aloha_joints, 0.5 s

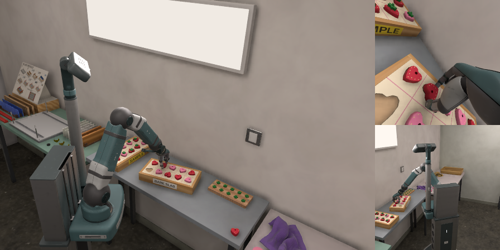R joints -58 25 116 1 -9, 343 464 67, 9 -4 -99, 42 91 0, 23, tips 16 20 124, 15 70 125, 7 45 65. Torso joints 594. Camera 366 -966 1081, 6 89 -46, 100 -4 6
[-1.006, 0.440, 2.024, 0.022, -0.165, 0.23, 0.016, 0.020, 0.124, 0.015, 0.070, 0.125, 0.007, 0.045, 0.065, 0.594]

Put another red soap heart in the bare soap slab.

[-0.995, 0.390, 2.028, 0.068, -0.174, 0.35, 0.016, 0.013, 0.125, 0.015, 0.080, 0.126, 0.007, 0.044, 0.068, 0.594]
